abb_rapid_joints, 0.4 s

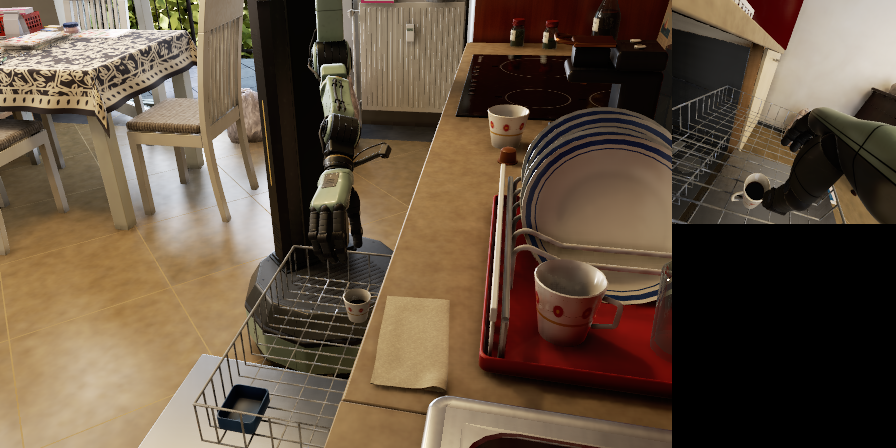R joints 26 0 83 -17 -34 41, 575 -252 716, 33 -1 -94, 58 -79 21, 78, tips 19 8 149, 27 105 150, 5 105 150, -16 105 146. Torso joints 672. Camera 1501 -778 1354, -77 42 -48, 50 87 -5
MoveAbsJ [26.3,0.2,83.0,-16.7,-33.9,40.9], vmax, fine, tool0;
g_MoveTo 77.9;
Set_thumb [19.4,7.7,148.9];
Set_index [27.2,104.8,150.4];
Set_middle [5.0,104.7,149.6];
Set_ring [-16.1,105.3,145.5];
Set_torso [672.1];

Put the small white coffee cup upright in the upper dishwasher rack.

Stop;
